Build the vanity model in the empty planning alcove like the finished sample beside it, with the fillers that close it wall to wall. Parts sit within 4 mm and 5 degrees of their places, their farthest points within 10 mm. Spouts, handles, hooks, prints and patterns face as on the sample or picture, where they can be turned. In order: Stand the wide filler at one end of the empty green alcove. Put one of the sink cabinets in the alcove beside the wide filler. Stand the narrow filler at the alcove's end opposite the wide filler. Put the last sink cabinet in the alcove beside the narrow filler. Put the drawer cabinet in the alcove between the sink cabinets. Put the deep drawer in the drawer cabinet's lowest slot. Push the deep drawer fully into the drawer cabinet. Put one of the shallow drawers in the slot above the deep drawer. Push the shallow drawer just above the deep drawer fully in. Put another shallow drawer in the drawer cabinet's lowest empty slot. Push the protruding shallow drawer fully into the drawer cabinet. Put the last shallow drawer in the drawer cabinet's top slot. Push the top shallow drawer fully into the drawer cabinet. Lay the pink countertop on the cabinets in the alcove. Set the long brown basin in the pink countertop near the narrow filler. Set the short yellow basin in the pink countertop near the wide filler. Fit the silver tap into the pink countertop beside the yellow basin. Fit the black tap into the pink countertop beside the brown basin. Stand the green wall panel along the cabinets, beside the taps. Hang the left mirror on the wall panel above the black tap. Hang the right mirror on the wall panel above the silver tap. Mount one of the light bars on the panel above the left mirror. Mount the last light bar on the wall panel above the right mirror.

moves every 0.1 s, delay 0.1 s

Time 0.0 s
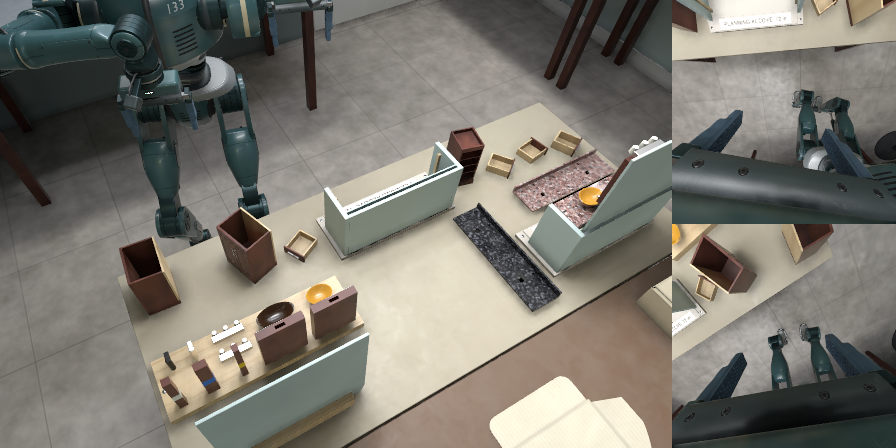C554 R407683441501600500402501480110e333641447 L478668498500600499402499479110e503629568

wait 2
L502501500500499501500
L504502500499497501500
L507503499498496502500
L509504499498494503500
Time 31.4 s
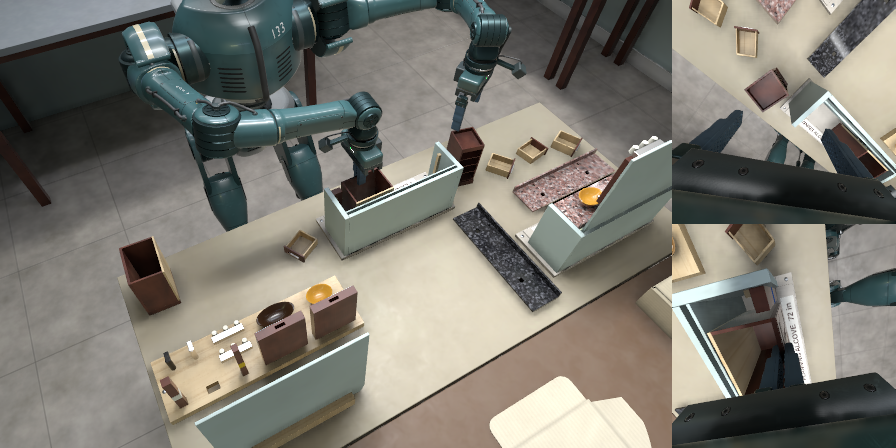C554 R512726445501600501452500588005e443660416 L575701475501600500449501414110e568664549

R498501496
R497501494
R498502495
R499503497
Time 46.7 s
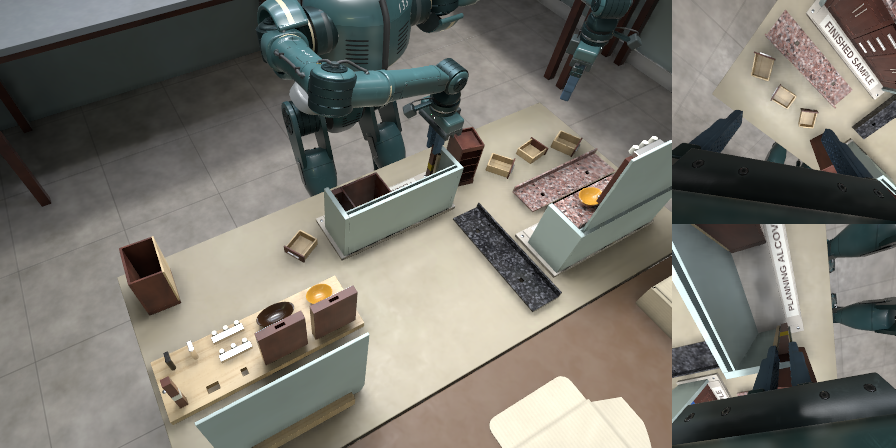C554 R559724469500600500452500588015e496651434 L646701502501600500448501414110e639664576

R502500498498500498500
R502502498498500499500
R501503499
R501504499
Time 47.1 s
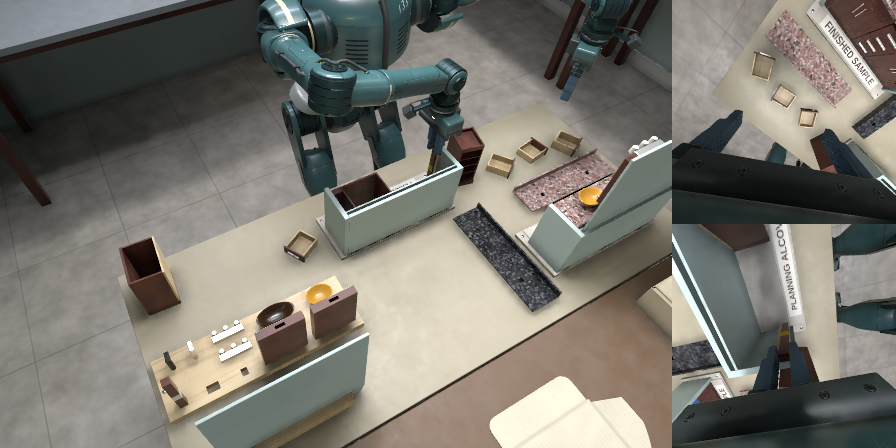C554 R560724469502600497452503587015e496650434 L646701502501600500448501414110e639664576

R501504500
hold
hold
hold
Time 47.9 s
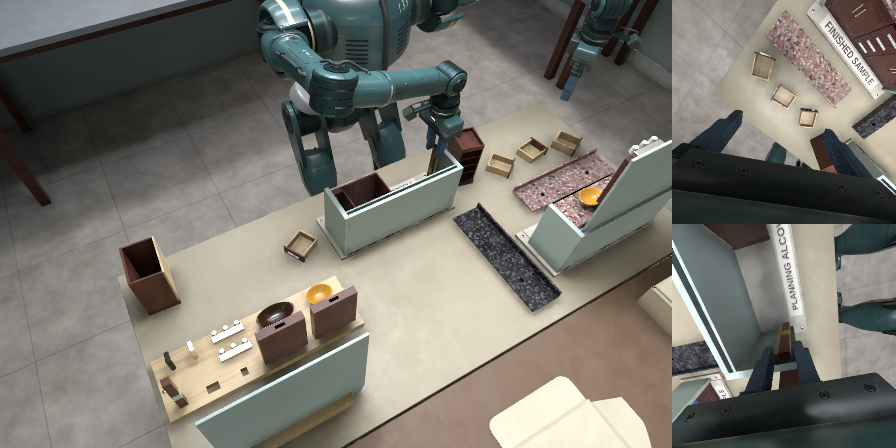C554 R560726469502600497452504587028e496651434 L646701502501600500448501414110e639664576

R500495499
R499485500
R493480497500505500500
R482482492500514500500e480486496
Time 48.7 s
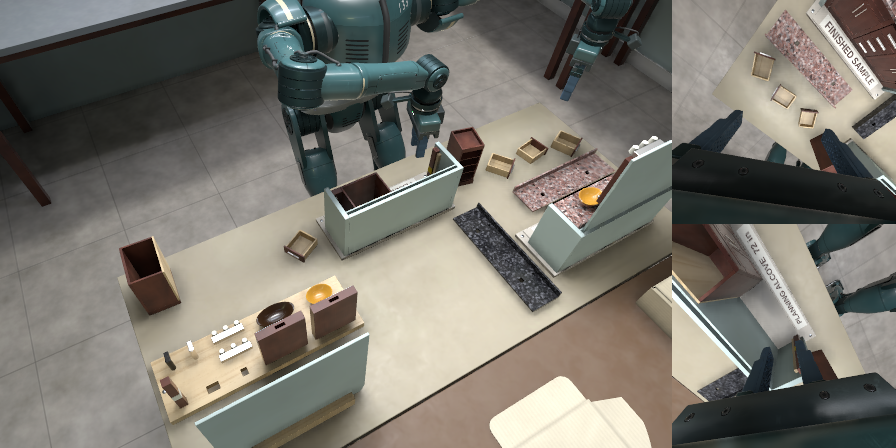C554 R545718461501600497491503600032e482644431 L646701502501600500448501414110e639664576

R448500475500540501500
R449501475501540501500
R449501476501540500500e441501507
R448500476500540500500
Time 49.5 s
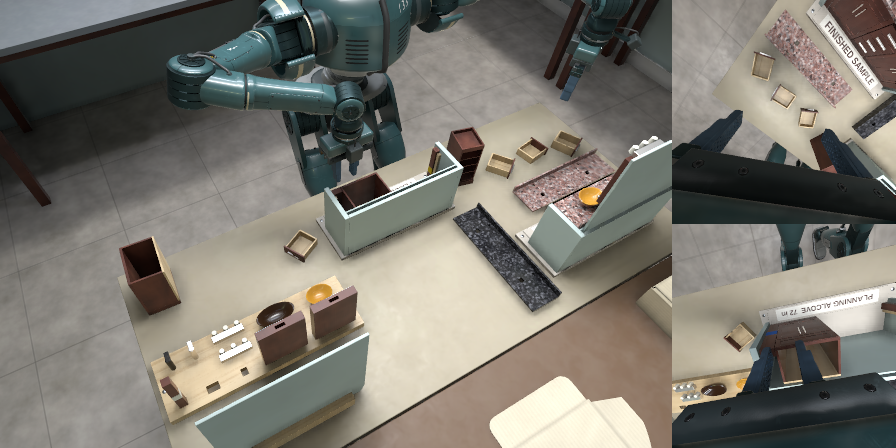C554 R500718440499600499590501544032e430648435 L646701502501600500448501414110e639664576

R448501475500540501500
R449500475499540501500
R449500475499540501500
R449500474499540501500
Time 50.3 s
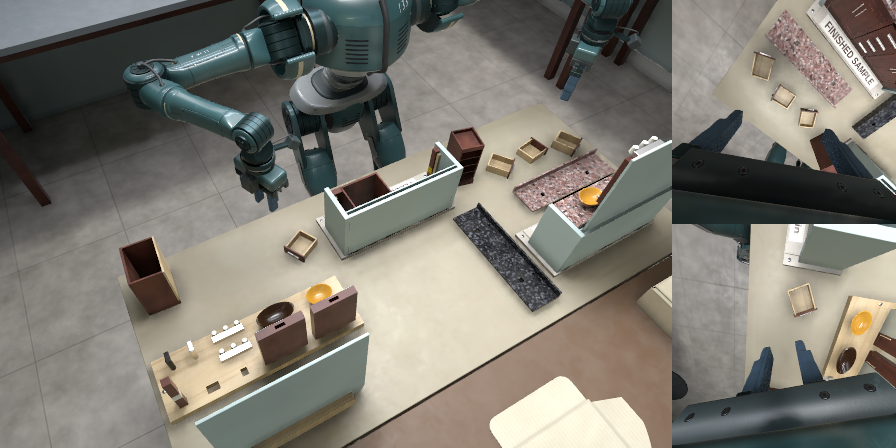C554 R456718418501600501573500432032e397670462 L646701502501600500448501414110e639664576

R448500474500540501500
R448500474500540501500
R448499475499540501500e498509507
R448499475499540501500
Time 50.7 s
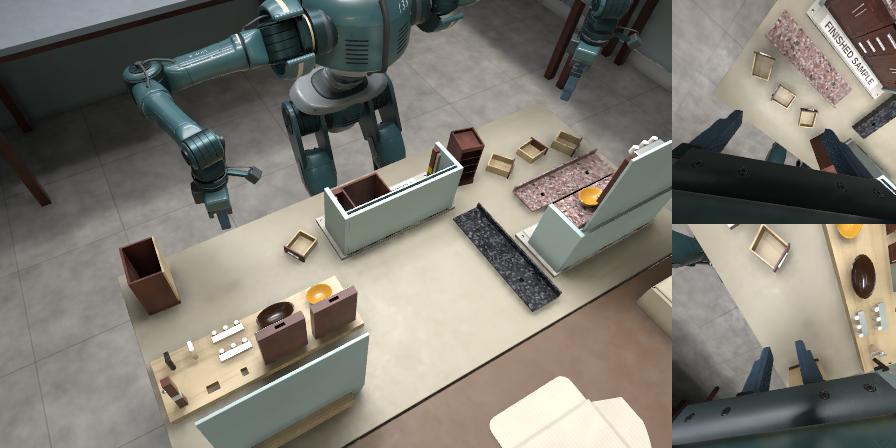C554 R434718407501600501521501402032e394675469 L646701502501600500448501414110e639664576

R448500474499540501500
R448500474500540501500
R448499474500540501500
R448499474499540501500
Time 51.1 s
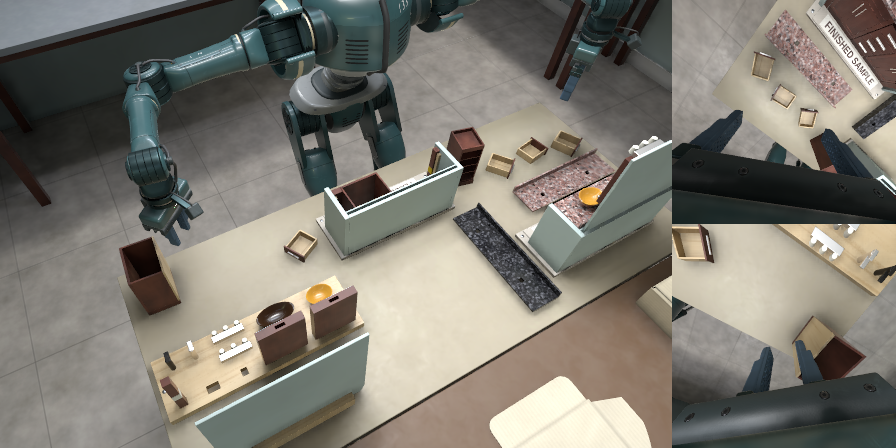C554 R412719396501600501462501408032e394675469 L646701502501600500448501414110e639664576

R450500475499539501500
R452500476499537502500
R460499480499531502500
R473498485499521501500
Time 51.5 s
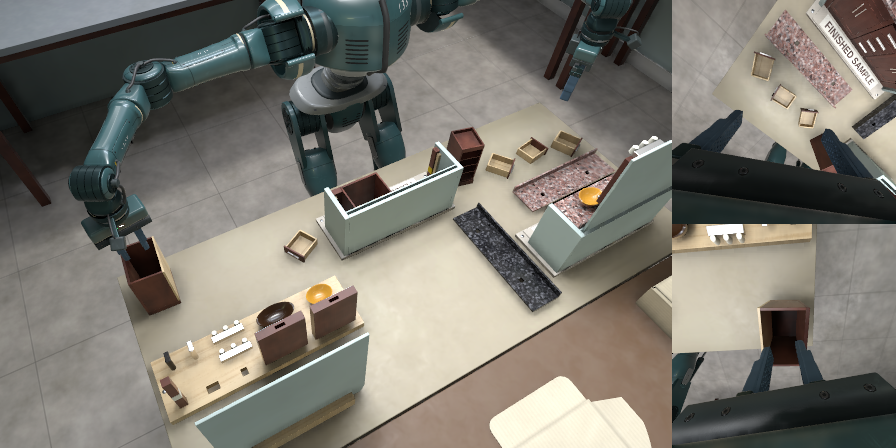C554 R391719386501600500418501443032e397670462 L646701502501600500448501414110e639664576

R485499490499512501500
R493499495500505501500
hold
hold
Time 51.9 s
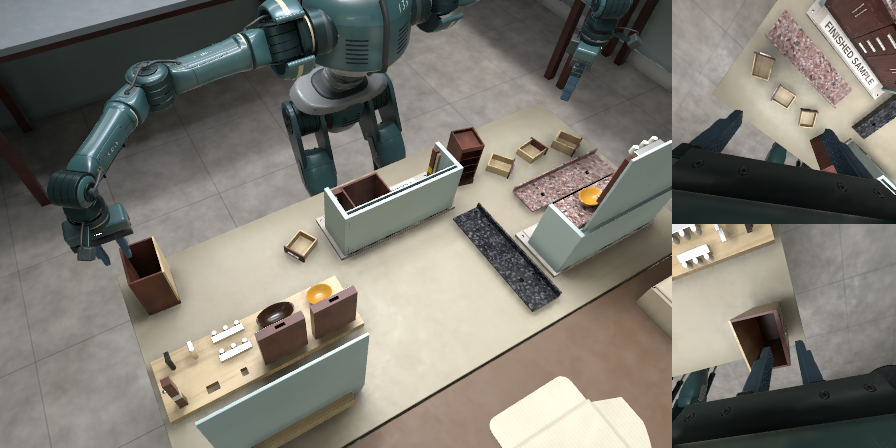C554 R385719383500600500410500457032e401667457 L646701502501600500448501414110e639664576

hold
hold
R501508500
R501517500499500500500
R501522500
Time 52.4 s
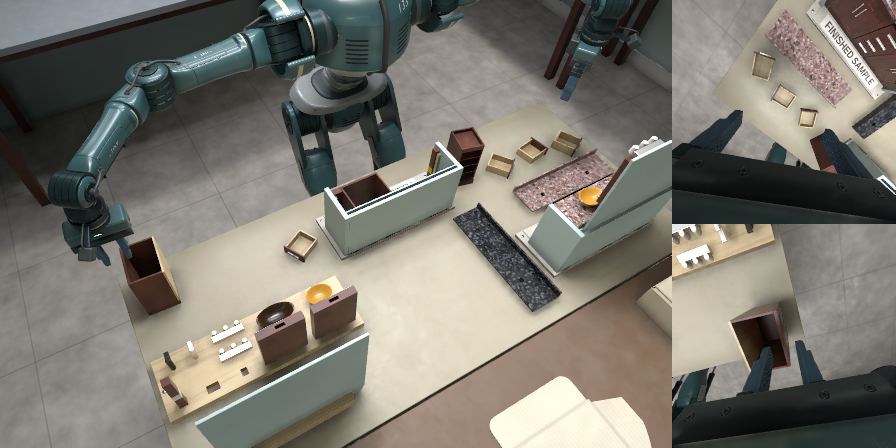C554 R385720383500600499410500456032e401667457 L646701502501600500448501414110e639664576

R501522500
R500521500
R500517500
R500510500
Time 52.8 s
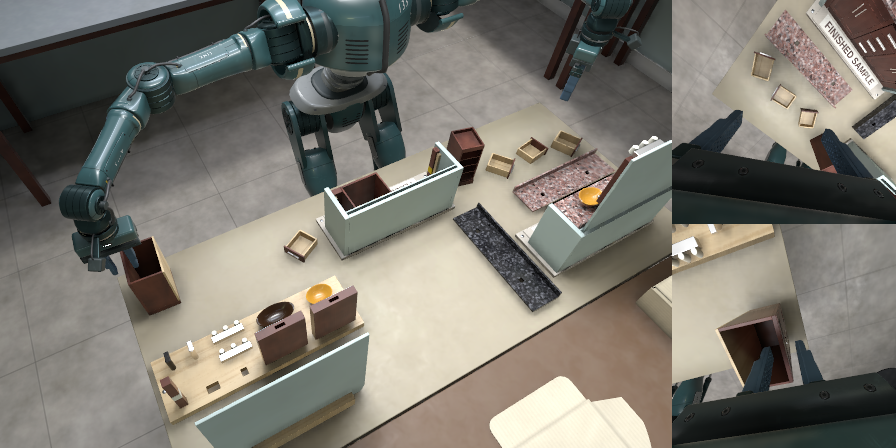C554 R385729383500600499410500456032e400668457 L646701502501600500448501414110e639664576

hold
hold
R500500500500500500468
R500500500
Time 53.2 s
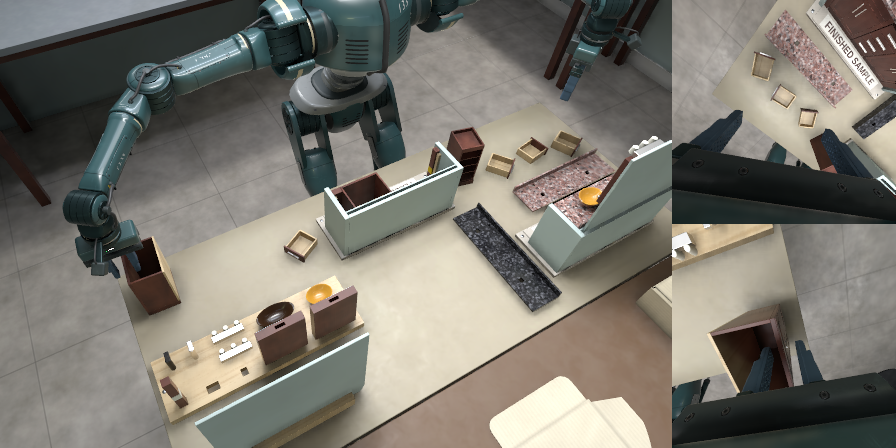C554 R385732383500600499410499456032e400669457 L646701502501600500448501414110e639664576

hold
hold
hold
hold
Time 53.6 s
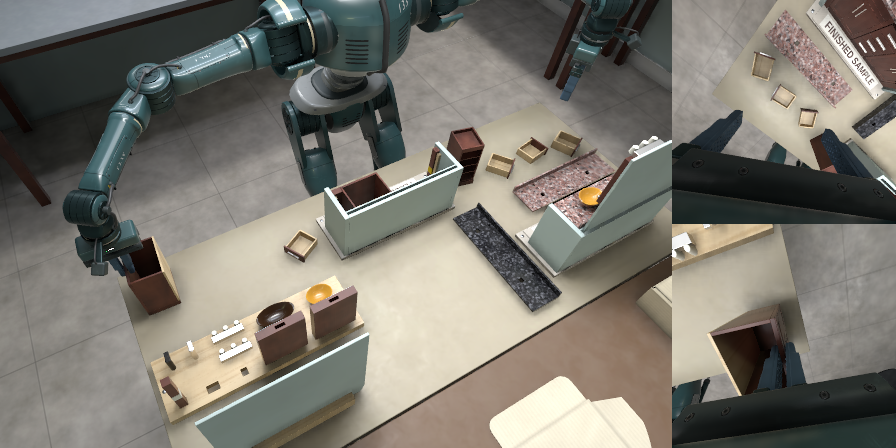C554 R385732383500600499410499457005e400669457 L646701502501600500448501414110e639664576

R500499500
R500492500
R500485500
R500482500
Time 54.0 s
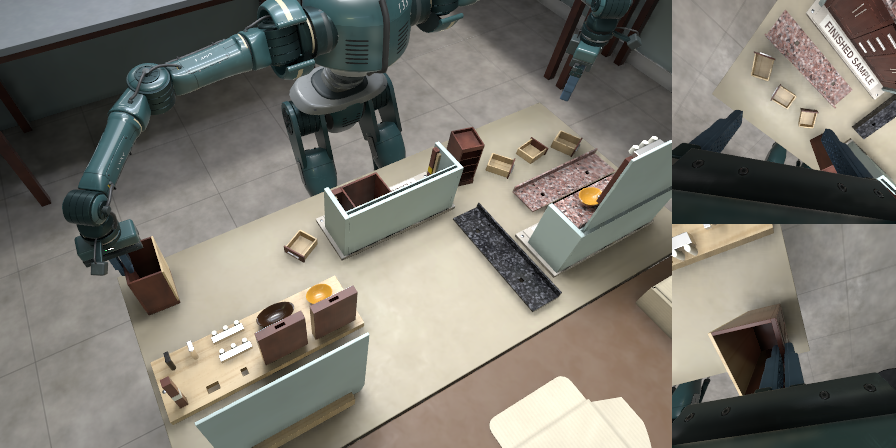C554 R385731383500600499410499456005e400669457 L646701502501600500448501414110e639664576

R500484500
R500490500
R500495500
hold
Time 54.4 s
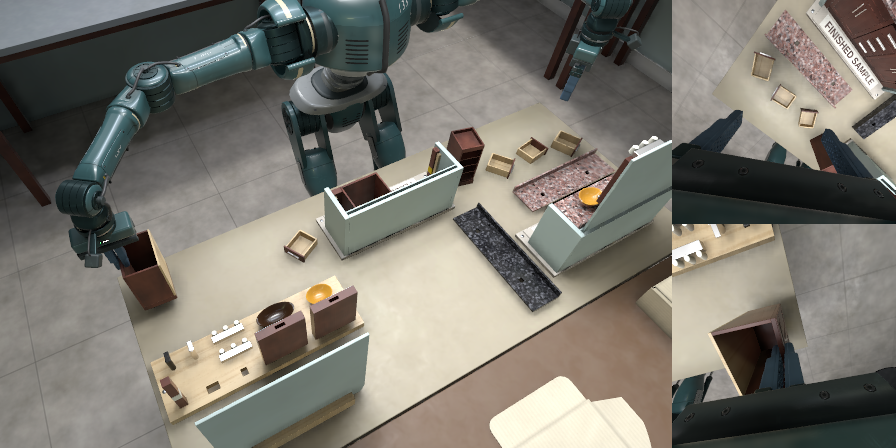C554 R385724383500600499410499456005e400668457 L646701502501600500448501414110e639664576

hold
hold
R501489500500494499500
R500475500500487499500
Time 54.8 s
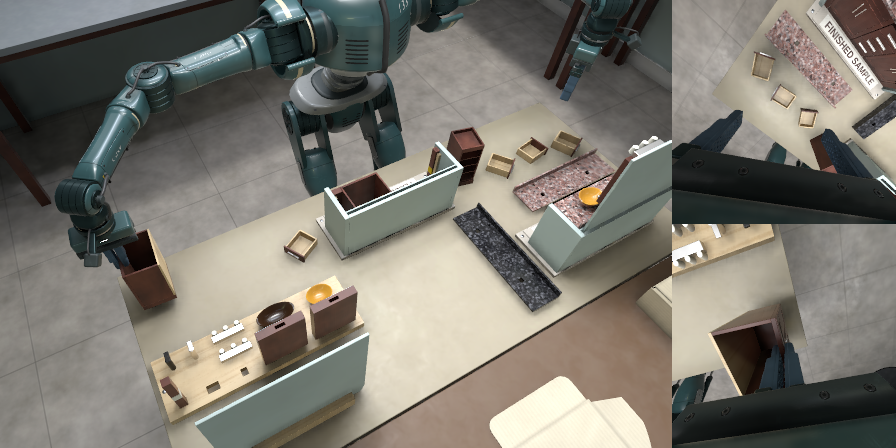C554 R385724383500600499410499456005e400668457 L646701502501600500448501414110e639664576

R500458499500478500500
R502447500500470500500
R507443504500465500500
R513447509500463500500
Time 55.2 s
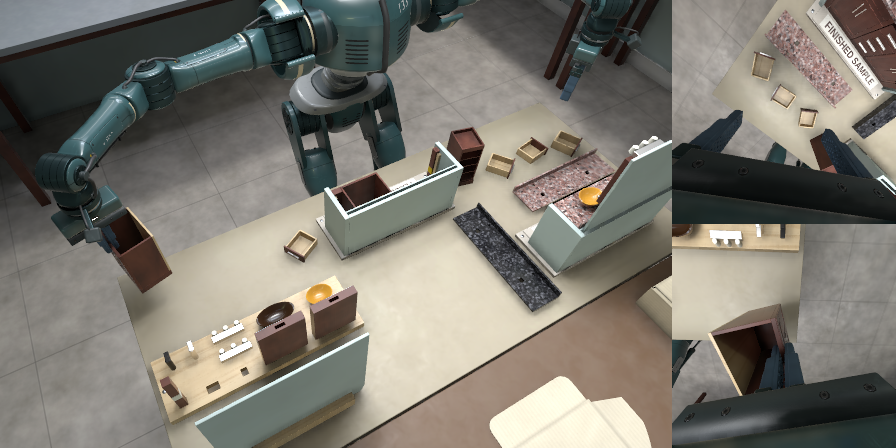C554 R386705383501600499433500426005e401665456 L646701502501600500448501414110e639664576

R521460514500465500500
R526474518500468500500
R524483517500474500500
R517490510500484500500
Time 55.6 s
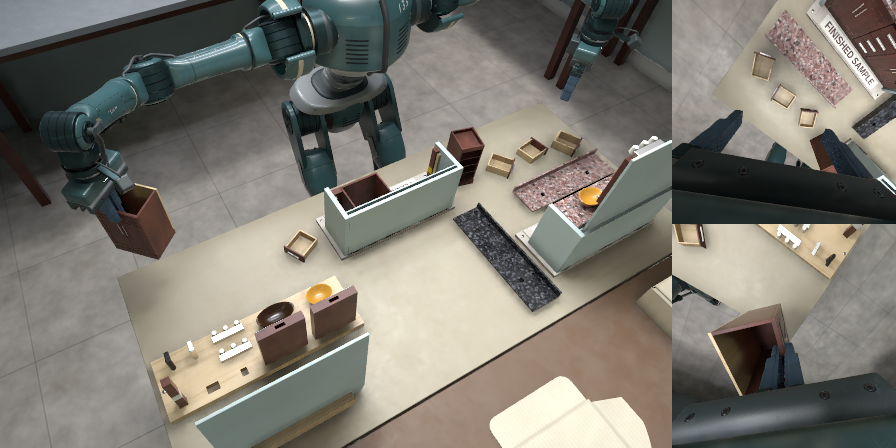C554 R394689390500600499477499403005e400665458 L646701502501600500448501414110e639664576

R510497505501493499500e499501502
R506500503501496499500e499501502
R503500502e499501501
R502500501500499500500e500501500
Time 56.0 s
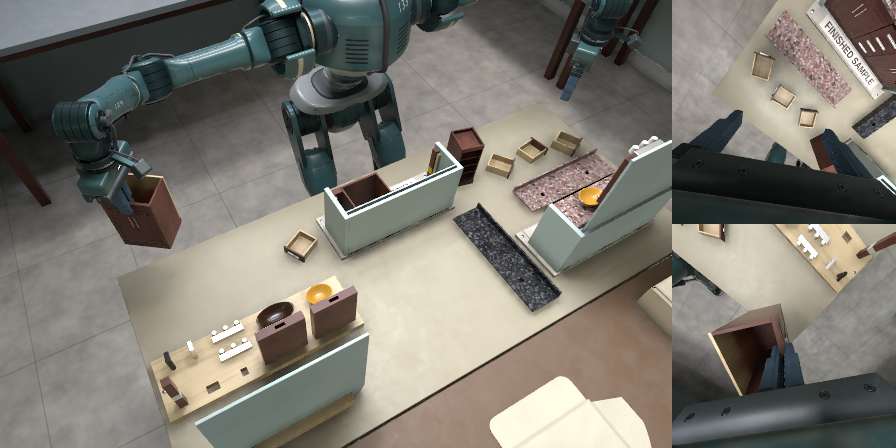C554 R398688392501600499489499401005e398666460 L646701502501600500448501414110e639664576

Re500501500
Re501500500
Re501499500
Re501499500
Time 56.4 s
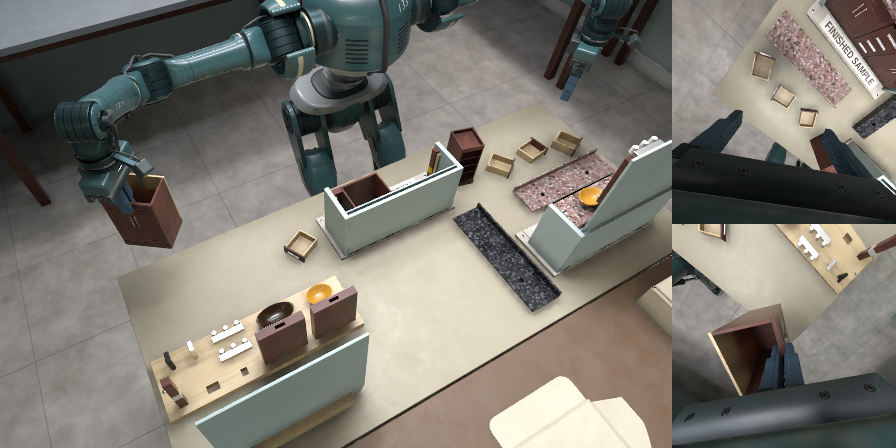C554 R399688392501600499489499401005e398666460 L646701502501600500448501414110e639664576

Re501500500
Re501500500
Re501499500
Re500499500
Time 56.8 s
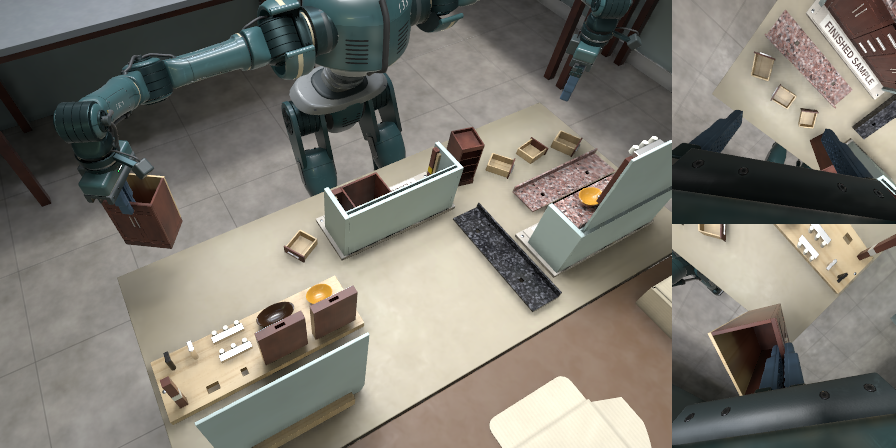C554 R399688392501600499489499401005e398666460 L646701502501600500448501414110e639664576

Re500499500
hold
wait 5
Re501500499
Re501500499
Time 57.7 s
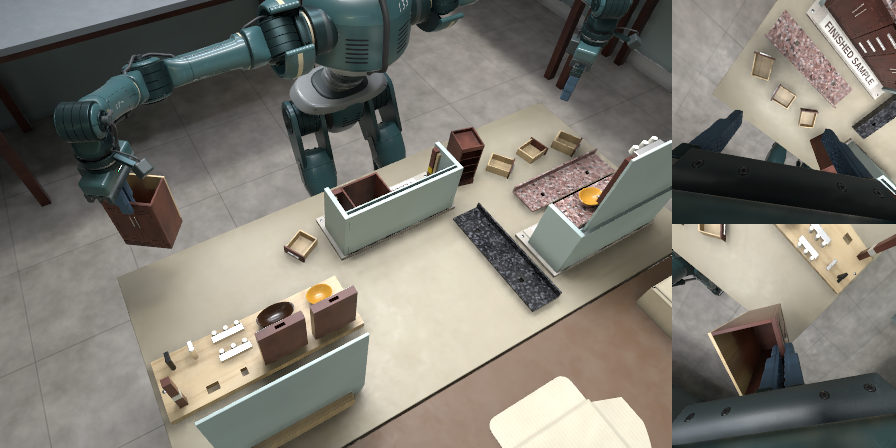C554 R399688392501600499489499401005e398666460 L646701502501600500448501414110e639664576

Re501499500
Re500499500
Re500499500
Re500499500
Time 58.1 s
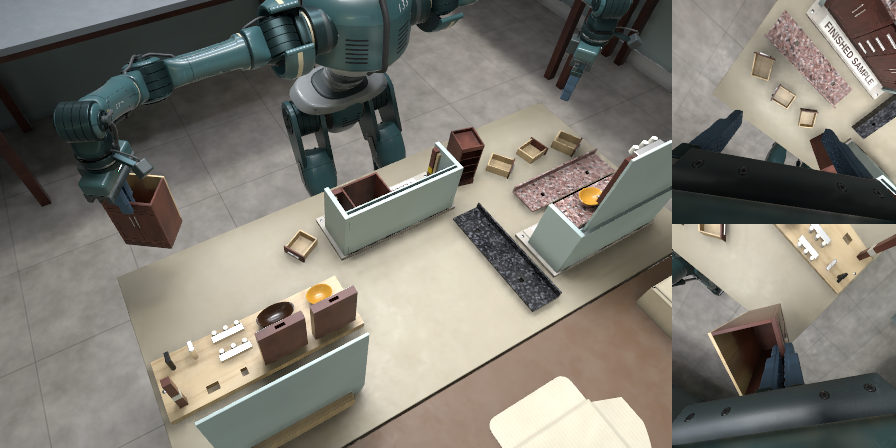C554 R399688392501600499489499401005e398666460 L646701502501600500448501414110e639664576

hold
R502500500e501499500
R511500497500495500500e502496498
R523500493500490500500e504492495
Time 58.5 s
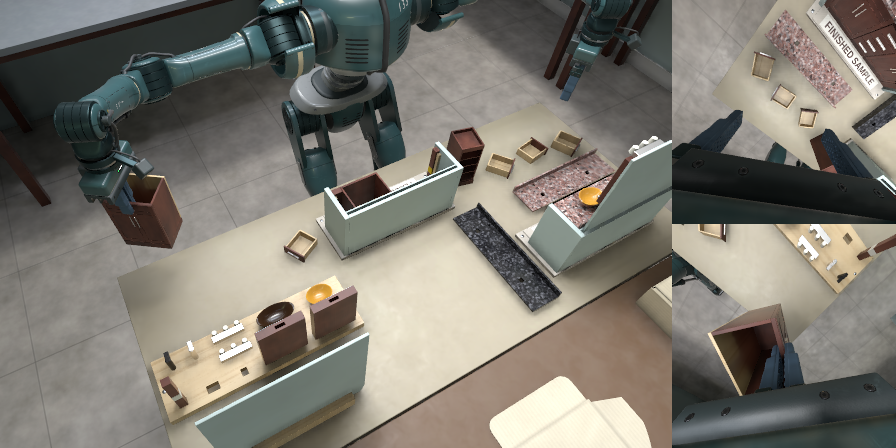C554 R399688392501600499489499401005e398666460 L646701502501600500448501414110e639664576

R539500488501483500500
R551501484501477500500e512478488
R559502485500472500500
R561500488500469500500
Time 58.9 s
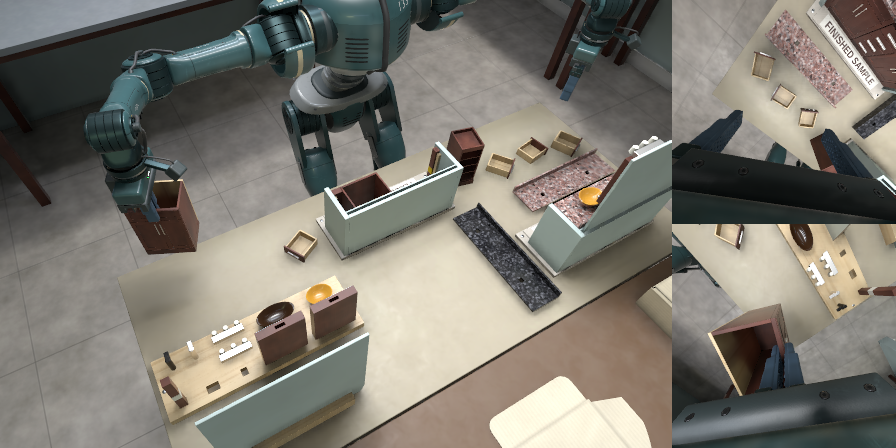C554 R415689387501600500513500401005e401660456 L646701502501600500448501414110e639663576

R563501493500466500500
R564500496500464500500
R563499501500462500500
R562499506501460499500
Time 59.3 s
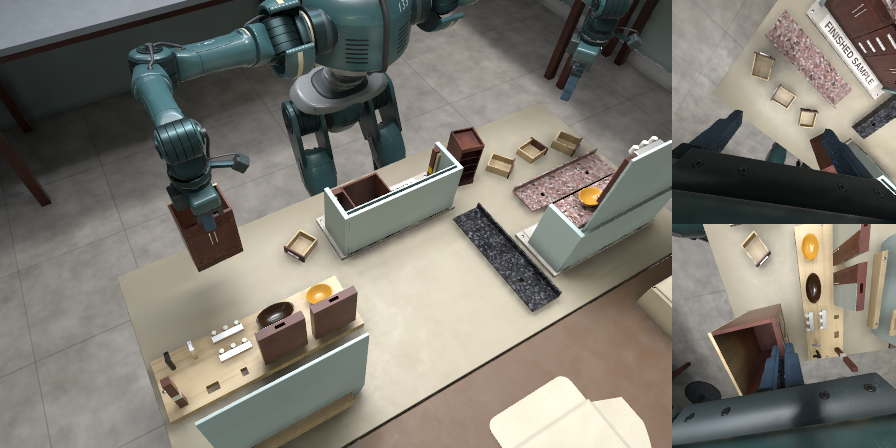C554 R442690384501600500559499419005e409652449 L646701502501600500448501414110e639664576

R558497514501460499500e518486489
R553496522500460500500e514487493
R547494532500459500500e508491497
R542492540500459500500e504494499
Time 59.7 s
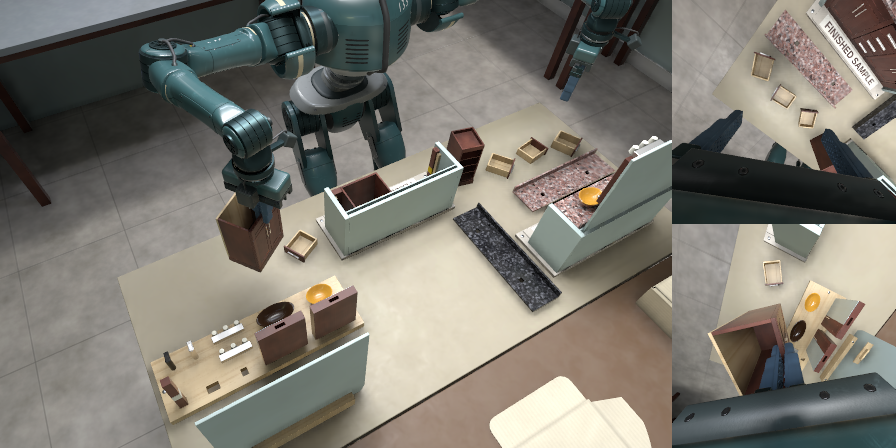C554 R467689390501600500594500466005e417646444 L646701502501600500448501414110e639664576

R538491547500460499500e502494501
R536492550500460500500e503493501
R537493551500460500500e508491498
R539494550501460500500e514487495
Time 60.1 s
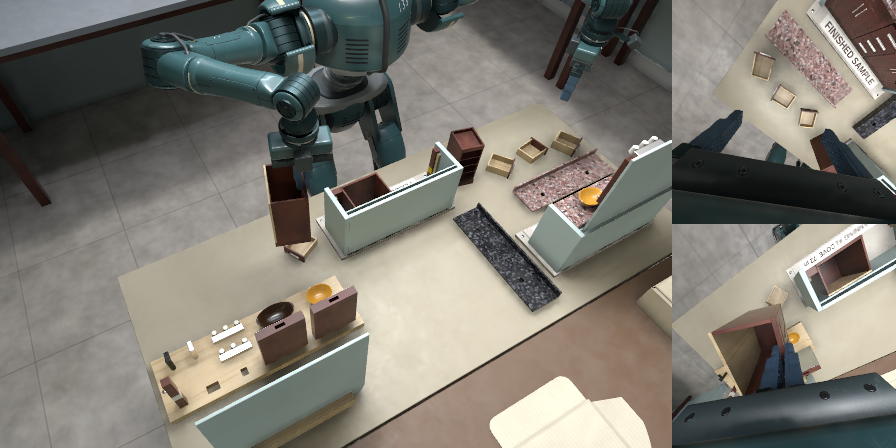C554 R484686409500600500596500526005e419643444 L646701502501600500448501414110e639664576

R540496548501460500500e520485492
R542498547500460500500e526483491
R543499546500460499500e532483490
R544499546500460499500e538483490
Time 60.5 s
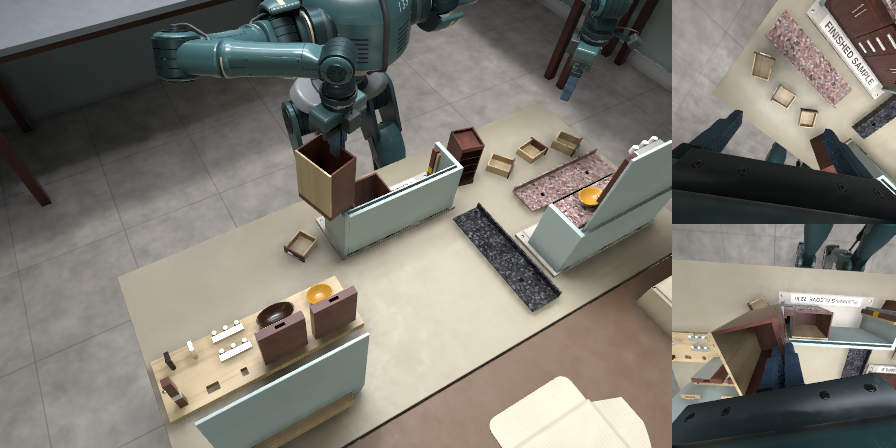C554 R501685430500600500564500577005e427637441 L646701502501600500448501414110e639663576

R544499546500460500500e544483490
R544499546500460500500e549485491
R545501545501460499500e553488493
R544506544501461499500e556492495
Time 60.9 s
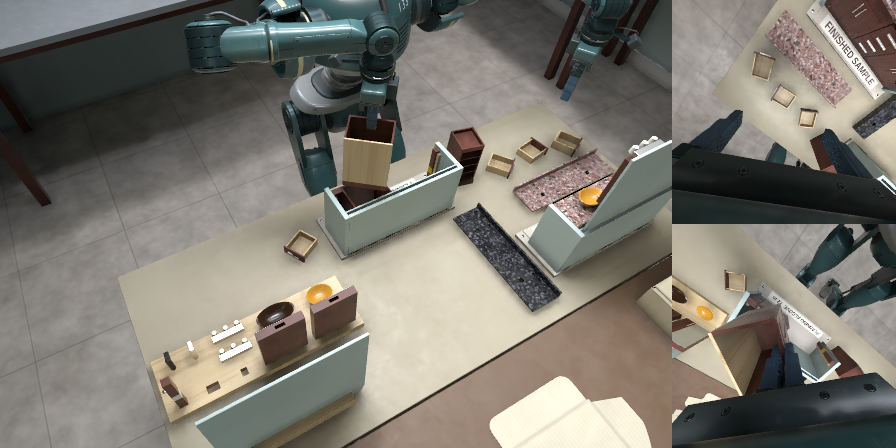C554 R519685451500600500509500600005e446630437 L646701502501600500448501414110e639664576

R542519537500465499500e556500495
R538533527500470499500e552510494
R527547511500481499500e538519491
R516555497500492499500e525525490
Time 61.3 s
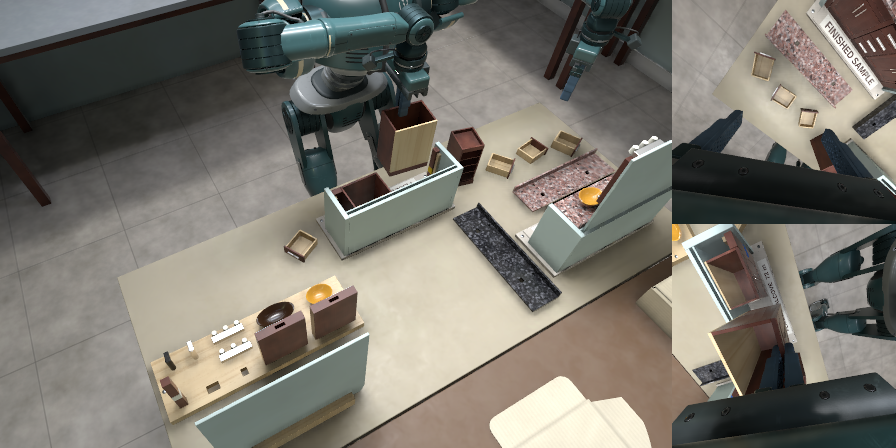C554 R537693467500600500458500591005e469629435 L646701502501600500448501414110e639664576

R509553491e516525490
R507545491e513521493
R508535493
R508528496
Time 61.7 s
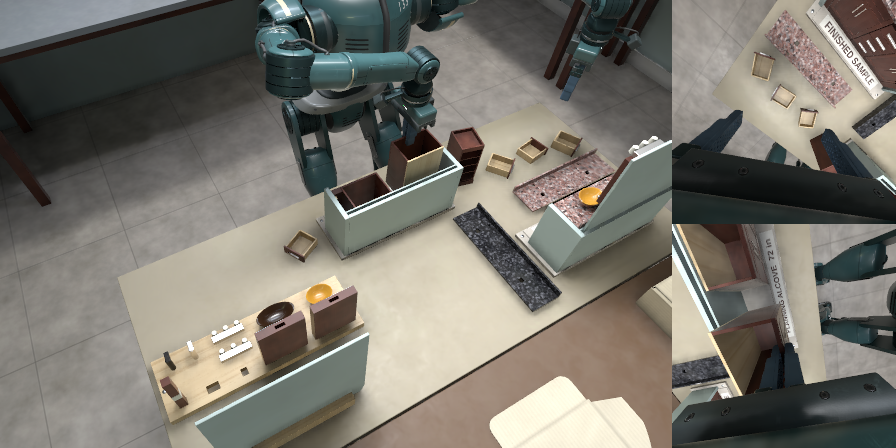C554 R542715465500600501451500587005e478640431 L646701502501600500448501414110e639663576

R508522498
R507517499
R504510499
hold
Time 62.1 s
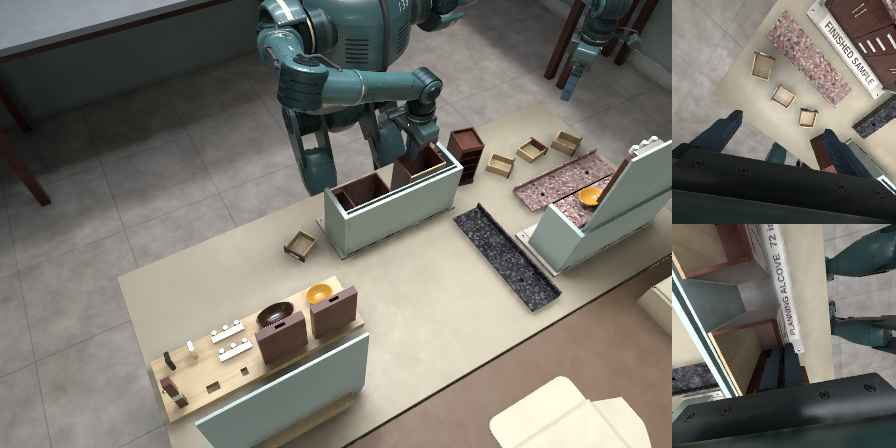C554 R545726464500600500451500587005e483645431 L646701502501600500448501414110e639664576

R500500500
hold
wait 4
R499498500
hold
